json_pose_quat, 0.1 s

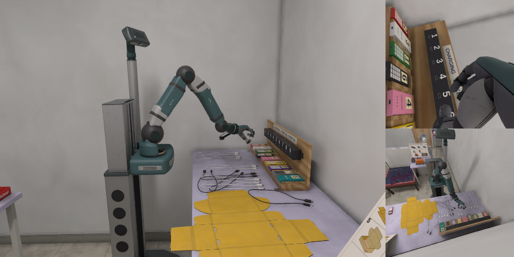R 622 251 185, 70 -5 -71, 51 73 45, 16, tips 17 25 106, 17 68 108, 6 44 74. Base. Camera 284 -1303 580, -1 98 -20, 100 1 -3
{"arm": {"position": [0.622, 0.251, 0.185], "rotation": [0.363, 0.347, 0.857, 0.116], "gripper": 0.016, "thumb": [0.017, 0.025, 0.106], "index": [0.017, 0.068, 0.108], "middle": [0.006, 0.044, 0.074]}, "base": [0.000, 0.000, 0.000]}

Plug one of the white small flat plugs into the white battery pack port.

{"arm": {"position": [0.622, 0.255, 0.183], "rotation": [0.365, 0.341, 0.859, 0.114], "gripper": 0.015, "thumb": [0.017, 0.026, 0.107], "index": [0.016, 0.068, 0.108]}}
